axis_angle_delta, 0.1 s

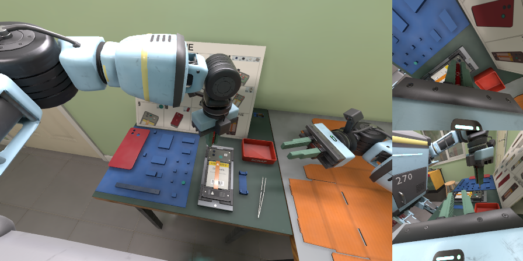R 477 -192 112, -32 95 0, 95 32 0, 20. L 510 7 70, 0 0 -100, 61 -79 0, 10. Base. Head 9 49. Camera 223 12 437, 65 10 -75, 15 -99 0

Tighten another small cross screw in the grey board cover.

right position: 0.0 0.0 0.0; rotation: 0.95 0.30 0.12 0.1
left position: -0.1 0.1 -0.4; rotation: 0.00 0.00 -1.00 29.8; gripper: 0.0
base: 0.0 0.0 0.0
